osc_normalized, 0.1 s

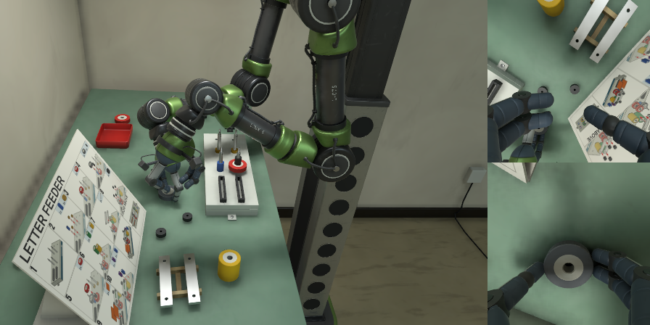R 393 60 17, 0 0 -100, 57 -82 0, 56, tips 0 -37 146, 12 36 147, -12 36 147. L 361 259 177, 0 0 -100, 84 54 0, 32, tips 0 25 130, 12 -24 131, -12 -24 131. Base. Camera 324 1027 773, -13 -82 -55, -99 9 9

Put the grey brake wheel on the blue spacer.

[-0.002, 0.002, 0.008, 0.000, 0.000, 0.000, 0.25, 0.000, 0.008, 0.000, 0.000, -0.008, 0.000, 0.000, -0.008, 0.000, 0.000, 0.000, 0.000, 0.000, 0.000, 0.000, 0.49, 0.000, 0.000, 0.000, 0.000, 0.000, 0.000, 0.000, 0.000, 0.000, 0.000, 0.000, 0.000]
